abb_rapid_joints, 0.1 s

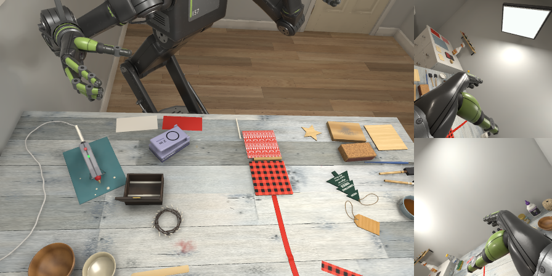R joints -51 35 90 135 83 -41 85, 289 -499 1177, 90 42 -8, 42 -90 4, 96, tips 15 -12 123, 21 106 124, 4 106 125, -13 107 122, -28 104 102. L joints 55 20 -27 137 23 -79 123, 452 22 1259, 40 -92 4, -92 -40 -1, 96, tips 15 12 123, 21 -106 124, 4 -106 125, -13 -107 122, -28 -104 102. Torso joints 391. Camera 702 -711 1524, -36 49 -79, 74 67 8
T_ROB_R: MoveAbsJ [-50.8,35.1,90.3,135.4,82.7,-40.8,85.1], vmax, fine, tool0;
T_ROB_R: g_MoveTo 96.0;
T_ROB_R: Set_thumb [14.9,-12.0,123.1];
T_ROB_R: Set_index [21.1,105.6,124.2];
T_ROB_R: Set_middle [3.9,106.3,125.3];
T_ROB_R: Set_ring [-12.5,106.7,121.6];
T_ROB_R: Set_little [-28.1,104.3,102.2];
T_ROB_L: MoveAbsJ [54.6,20.1,-26.7,137.2,22.9,-79.2,123.3], vmax, fine, tool0;
T_ROB_L: g_MoveTo 96.0;
T_ROB_L: Set_thumb [15.0,12.0,123.1];
T_ROB_L: Set_index [21.1,-105.6,124.2];
T_ROB_L: Set_middle [4.0,-106.2,125.3];
T_ROB_L: Set_ring [-12.6,-106.9,121.5];
T_ROB_L: Set_little [-28.1,-104.4,102.2];
Set_torso [391.3];

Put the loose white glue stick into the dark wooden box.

T_ROB_R: MoveAbsJ [-50.5,34.4,89.5,135.4,82.8,-40.4,84.1], vmax, fine, tool0;
T_ROB_L: MoveAbsJ [53.7,20.5,-27.1,137.6,22.3,-78.5,123.5], vmax, fine, tool0;
Set_torso [415.6];
